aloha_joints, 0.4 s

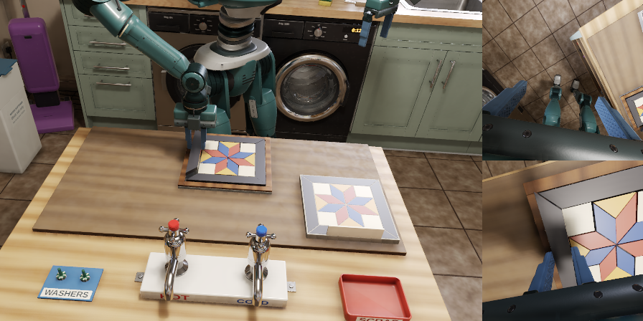R joints 52 93 -98 126 -119 53 -92, 236 -392 863, 0 1 -100, 72 69 1, 28. L joints 98 42 -89 111 97 -94 69, 416 148 1110, 0 0 -100, 0 -100 0, 110. Torso joints 489. Base. Camera 981 -984 1546, -54 57 -61, 69 72 5
[1.702, 0.732, -1.553, 1.936, 1.700, -1.635, 1.210, 1.00, 0.910, 1.621, -1.709, 2.193, -2.076, 0.920, -1.599, 0.26, 0.489, 0.000, 0.000, 0.000]

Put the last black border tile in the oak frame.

[1.702, 0.732, -1.553, 1.936, 1.700, -1.635, 1.209, 1.00, 0.898, 1.604, -1.718, 2.178, -2.096, 0.909, -1.585, 0.22, 0.489, 0.000, 0.000, 0.000]
